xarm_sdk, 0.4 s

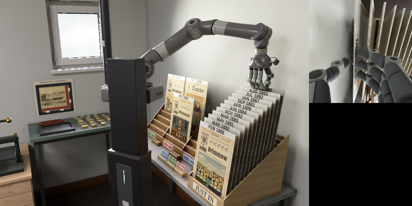R 250 -632 559, 8 -5 -100, -85 52 -9, 18, tips 0 -39 176, 30 2 172, 0 2 172, -30 2 172. Base. Camera -1248 -909 820, 82 52 -23, 53 -85 -3
arm.set_servo_cartesian([249.8, -632.1, 559.3, -174.8, 0.1, -121.3])
arm.set_gripper_position(100)
arm.move_thumb(0.0, -39.1, 175.8)
arm.move_index(30.3, 1.9, 172.3)
arm.move_middle(0.0, 2.1, 172.3)
arm.move_ring(-30.3, 2.1, 172.1)
base.move(0.0, 0.0, 0.0)

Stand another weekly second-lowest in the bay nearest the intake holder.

arm.set_servo_cartesian([250.0, -631.6, 557.8, -174.8, -0.1, -121.3])
arm.set_gripper_position(101)
arm.move_thumb(0.0, -38.4, 175.7)
arm.move_index(30.3, 2.4, 173.1)
arm.move_middle(0.0, 2.2, 172.2)
arm.move_ring(-30.3, 2.2, 172.1)
